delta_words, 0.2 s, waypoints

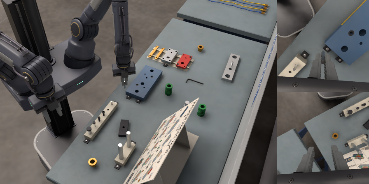R -308 816 635, 0 100 0, 77 0 64, 35. L -75 1056 1036, 0 100 0, 98 0 17, 7. Base. Camera 1165, 0 74 68, 100 0 0

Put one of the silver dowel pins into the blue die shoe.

R right 0 L right 55 down 8 away 76 tipaway 0 close 7 B500500500
